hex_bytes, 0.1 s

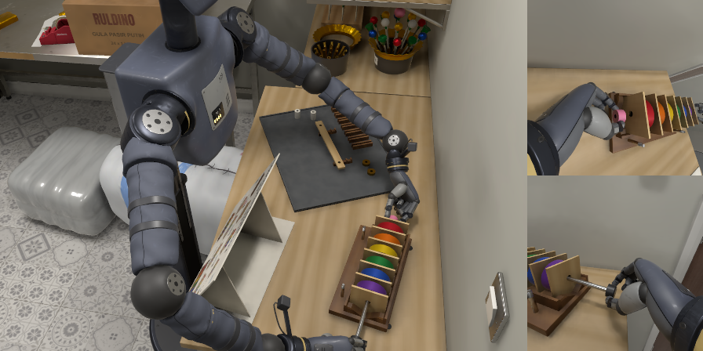R 157 1106 586, 54 71 44, 84 -42 -35, 12, tips 15 28 124, 15 66 125, 6 43 74, -10 40 65, -22 39 59. L 314 1104 955, -56 41 -72, -80 -50 34, 11, tips 15 -28 124, 15 -64 126, 6 -45 63, -10 -43 56, -22 -42 51. Base. Camera 1170, -3 69 72, 100 4 0

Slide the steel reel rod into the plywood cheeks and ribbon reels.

8078067F8800800800FFF8058137FB8057EC7FC8008017EE8008007EF80C8007EF800800800800800800FFF800800800800800800800800800800800800800800800800800800
